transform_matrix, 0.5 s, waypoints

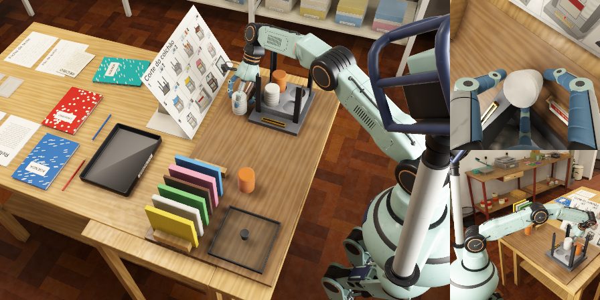R 645 -63 73, -1 47 -88, 34 -83 -45, 71, tips 0 -44 147, 38 22 146, -37 22 146. Base. Camera -40 807 1257, 40 -44 -80, -79 -61 -6
matrix: 0.941 0.339 -0.006 0.645 0.302 -0.829 0.471 -0.063 0.155 -0.445 -0.882 0.073; gripper: 0.071; thumb: 0.000 -0.044 0.147; index: 0.038 0.022 0.146; middle: -0.037 0.022 0.146
base: 0.000 0.000 0.000

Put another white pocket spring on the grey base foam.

matrix: 0.941 0.339 -0.005 0.645 0.302 -0.829 0.470 -0.063 0.155 -0.444 -0.882 0.073; gripper: 0.056; thumb: 0.000 -0.035 0.147; index: 0.031 0.018 0.146; middle: -0.030 0.018 0.146
